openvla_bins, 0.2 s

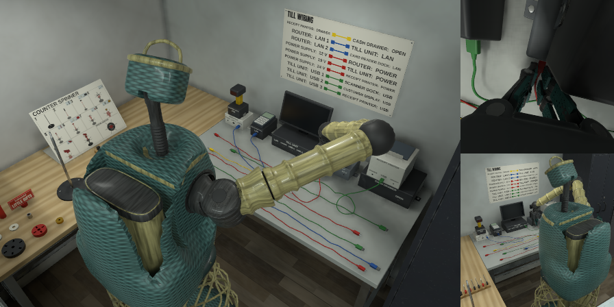R 446 74 1851, 5 74 67, 77 40 -50, 11. Base. Camera 1314, -3 -76 -65

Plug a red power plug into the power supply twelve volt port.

128 128 128 127 128 128 59 128 128 128
